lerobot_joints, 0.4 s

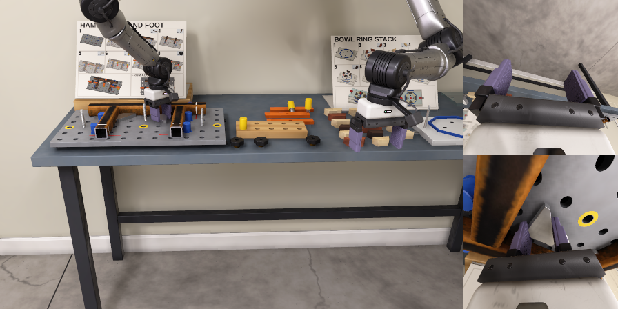R joints -13 67 -110 101 -44 -47 -84, -173 -416 51, 0 0 -100, 59 -81 0, 38. L joints 35 17 -61 94 38 -97 59, 446 50 180, 0 0 -100, 0 -100 0, 94. Torso joints 613. Base. Camera 1278 -462 593, -88 18 -44, 20 98 0
{"right_j1.pos": -12.6, "right_j2.pos": 66.7, "right_j3.pos": -109.7, "right_j4.pos": 101.0, "right_j5.pos": -44.0, "right_j6.pos": -47.2, "right_j7.pos": -83.5, "right_grip.pos": 40, "left_j1.pos": 34.8, "left_j2.pos": 17.2, "left_j3.pos": -60.9, "left_j4.pos": 93.6, "left_j5.pos": 38.4, "left_j6.pos": -96.6, "left_j7.pos": 59.0, "left_grip.pos": 100, "t1.pos": 613.4, "forward.pos": 0.0, "left.pos": 0.0, "turn_left.pos": 0.0}

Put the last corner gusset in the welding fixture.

{"right_j1.pos": -12.6, "right_j2.pos": 66.2, "right_j3.pos": -109.5, "right_j4.pos": 100.4, "right_j5.pos": -43.9, "right_j6.pos": -46.9, "right_j7.pos": -83.4, "right_grip.pos": 56, "left_j1.pos": 34.8, "left_j2.pos": 17.2, "left_j3.pos": -60.9, "left_j4.pos": 93.6, "left_j5.pos": 38.4, "left_j6.pos": -96.6, "left_j7.pos": 59.0, "left_grip.pos": 100, "t1.pos": 613.3, "forward.pos": 0.1, "left.pos": 0.1, "turn_left.pos": 0.0}
